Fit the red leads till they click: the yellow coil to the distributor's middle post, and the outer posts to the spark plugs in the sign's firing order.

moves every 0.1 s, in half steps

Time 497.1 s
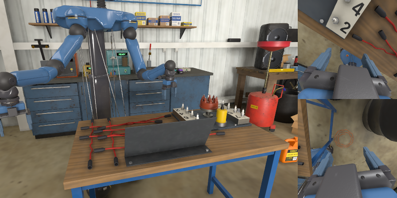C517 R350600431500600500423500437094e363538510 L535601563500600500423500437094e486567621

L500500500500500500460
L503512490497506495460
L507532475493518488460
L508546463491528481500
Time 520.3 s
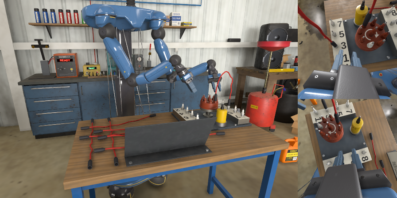C517 R569580529554584495512486402027e470567557 L623590572510579439402519509027e545573626

R375532464481500526500 L408488489527522478500
R378538463483500526500 L407492485527522478500
R378540463483502526500 L406496481526522480500
R378542463484502527500 L409500475524520480500
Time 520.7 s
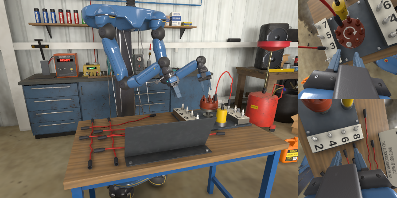C517 R542588521537591482515475404040e456573560 L603588569515588455410531530040e532576626

R379542463486502527500 L413502470525520478500
R379542463486502527500 L416508465525520478500
R377544465488502528500 L420514458527520478500
R377542465490502528500 L426522453527520478500
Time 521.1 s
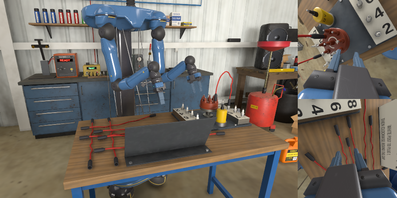C517 R515597513519594473520469407040e442577564 L584590561525592470422538550040e522578628

R379540465492504531500 L431526448527520478500
R376538467494504531500 L434532445527518478500
R376536467494504531500 L438534440527518478500
R375534466497504532500 L441538436529518479500
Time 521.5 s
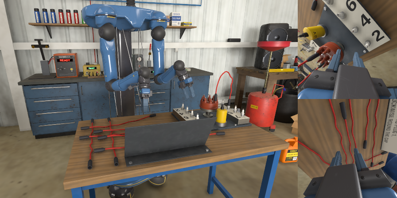C517 R489605506497595468524469408040e431578570 L570597549538591485437537568040e520577625

R374532468499504533500 L443540435530518479500
R374530468501506534500 L444542433530518479500
R372528467505506535500 L444544433530518479500
R372524469507506537500 L443542437532516480500
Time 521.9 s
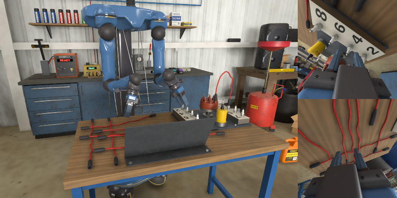C517 R461611499473592470527477406040e426578575 L557606535552586500453528583040e519575611

R373520472508506538500 L441538441534516482500
R374518474510508538500 L440534444535516485500
R378516475513508537500 L441532451535516485500
R394514478514508533500 L447524459530514487500
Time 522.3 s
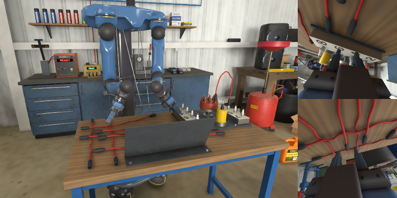C517 R434615493448583479526492404040e427578575 L544614522564576515466510593040e514568593

R416510481511506528500 L455516469523510490500
R451504489506504516500 L473508484514506495500
hold
hold
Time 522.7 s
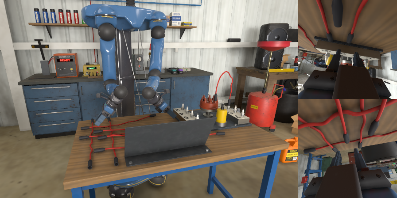C517 R422617490438577486523500403040e428578573 L538616518568570521471500596040e510563584

hold
R500500500
hold
hold
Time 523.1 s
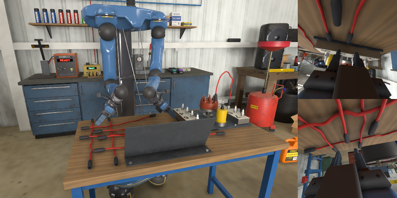C517 R422617490438577485523500403040e428578573 L538616518568571520471500596040e510563584

R498502499
R498500499 L500500500
hold
hold
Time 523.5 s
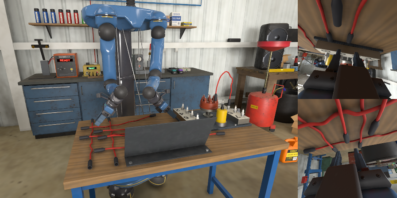C517 R422617490438577485523500403040e428578573 L538616518568571520471500596040e510563584

hold
R502514499500502500491 L500514500500500500491
R503528497499504502500 L500530500
R503538497499506502500 L500540500502502501500
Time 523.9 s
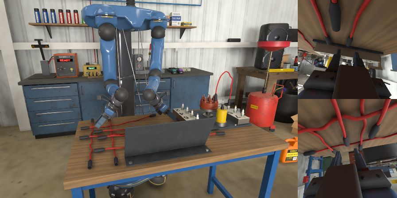C517 R423621490437576486521500402038e429578572 L538620518568570521471500596040e510563583

R504540499500506500500 L498542499
R504538499 L498538499
R502534501500502500500 L498534501
R500526500 L499526502
